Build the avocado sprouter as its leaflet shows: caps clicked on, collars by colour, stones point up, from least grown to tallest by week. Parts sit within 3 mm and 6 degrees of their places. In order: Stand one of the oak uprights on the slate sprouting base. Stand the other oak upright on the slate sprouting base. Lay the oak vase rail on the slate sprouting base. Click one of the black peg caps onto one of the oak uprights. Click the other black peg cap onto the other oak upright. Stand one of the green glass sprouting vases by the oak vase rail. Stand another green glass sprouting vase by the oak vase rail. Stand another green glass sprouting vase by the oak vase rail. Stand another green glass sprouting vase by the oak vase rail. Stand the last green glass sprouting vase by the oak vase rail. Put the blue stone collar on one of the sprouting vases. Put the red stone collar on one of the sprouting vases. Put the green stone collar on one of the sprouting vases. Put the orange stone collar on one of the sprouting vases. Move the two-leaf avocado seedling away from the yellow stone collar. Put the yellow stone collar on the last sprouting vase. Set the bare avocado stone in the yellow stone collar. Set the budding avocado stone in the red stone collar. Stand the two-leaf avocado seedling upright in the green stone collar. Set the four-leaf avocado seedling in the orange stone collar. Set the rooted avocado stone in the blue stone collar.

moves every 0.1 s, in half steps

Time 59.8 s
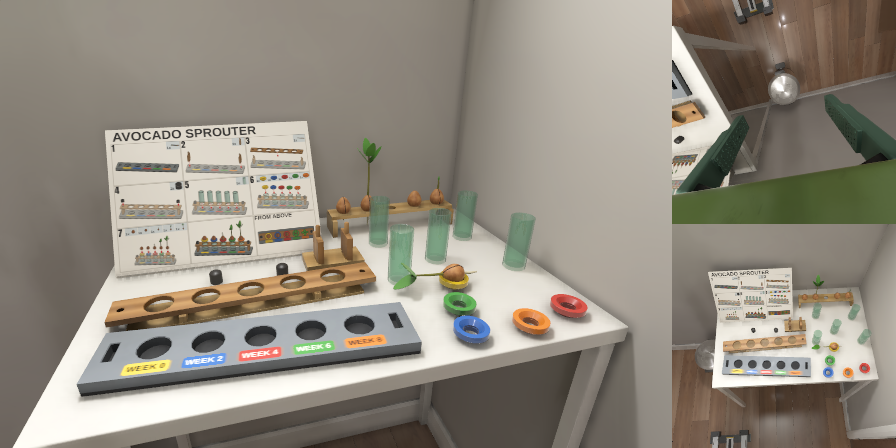C524 R340548357500600500403500476104e368390297

hold
R500488500
R500468500
R500444500
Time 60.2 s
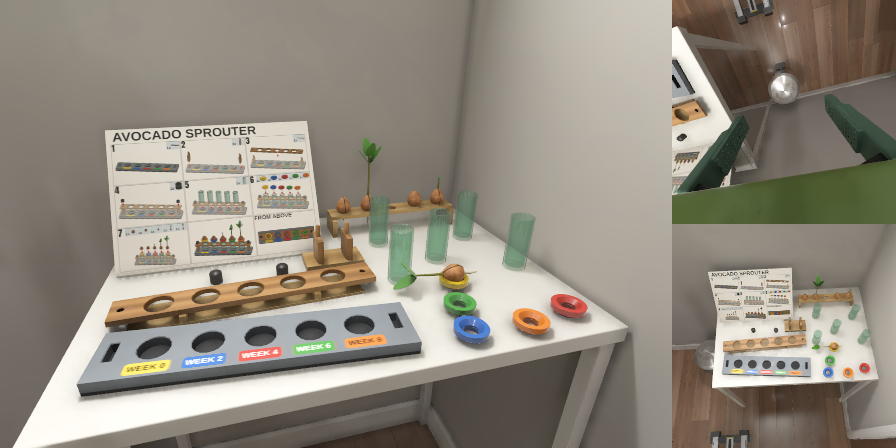C524 R340543357500600500403500475104e368388295

R500428500
R500428500
R500438498
R500460500
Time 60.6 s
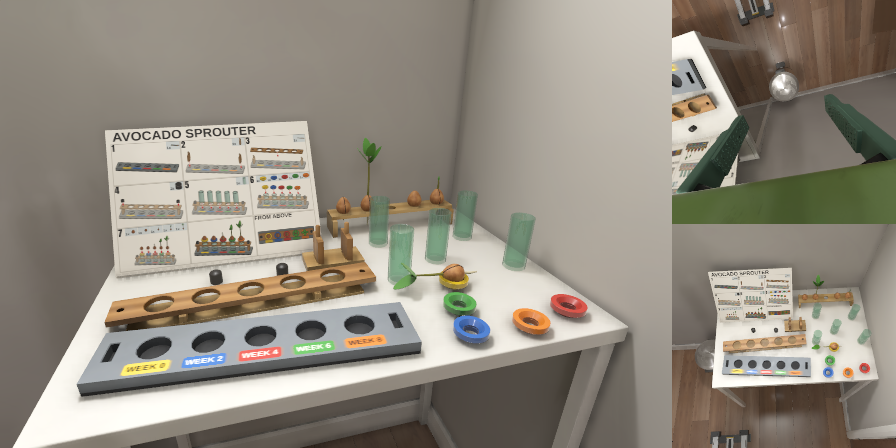C524 R341529356500600500403500476104e372379288

hold
R500498502
hold
hold
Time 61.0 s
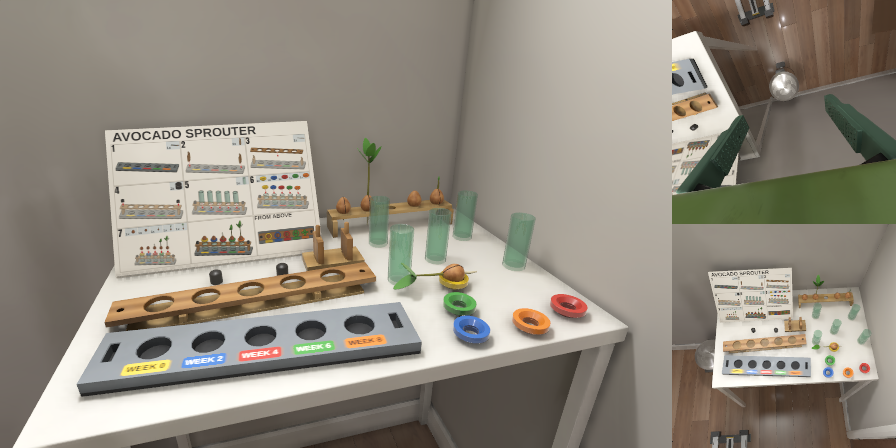C524 R341528357500600500403500476104e372378287

B501500496
B506500484
B512500469
R502502502 B517500455
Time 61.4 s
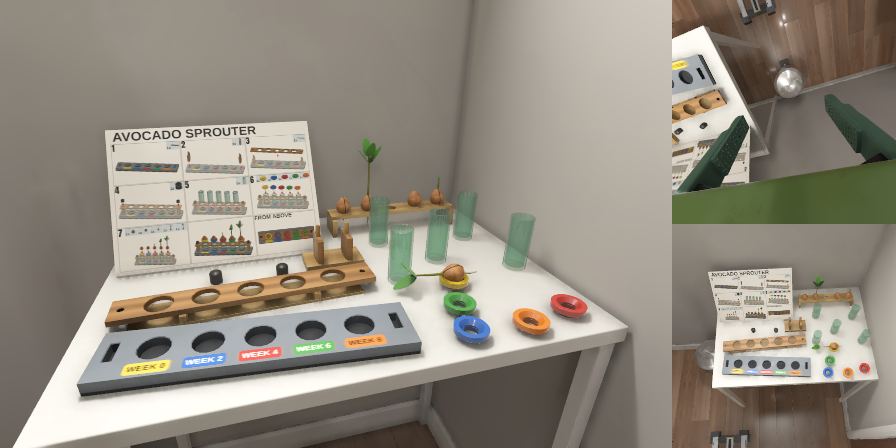C524 R352528365500600500402500482104e378378292

B521501443
B524502434
B526503430
B526505429
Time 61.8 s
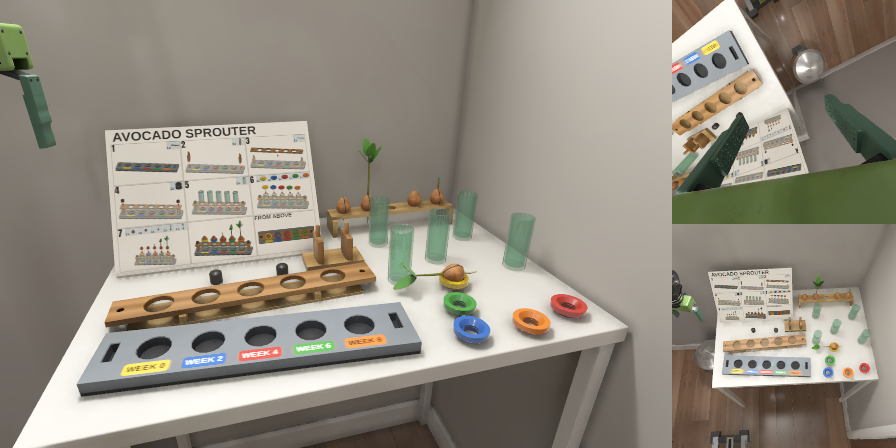C524 R391528386500600500400500502104e400378309

B524506431
B522506437
B518506446
B514506459
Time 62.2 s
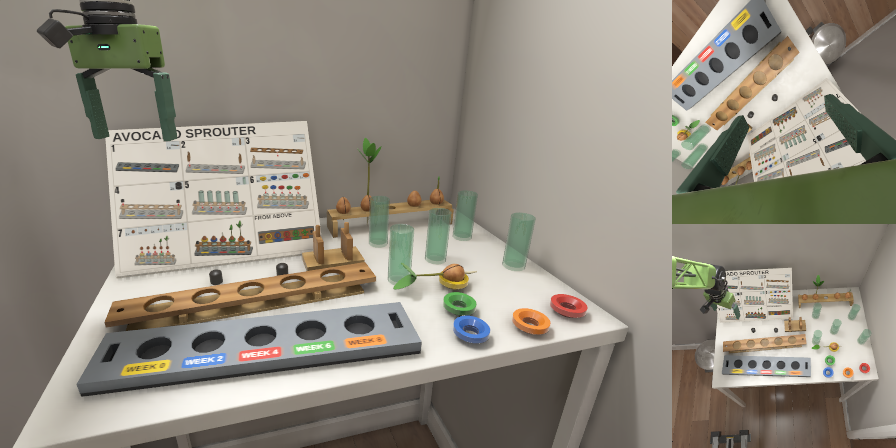C524 R427528398500600500402500520104e424378320

B509504473
B504502488
hold
hold
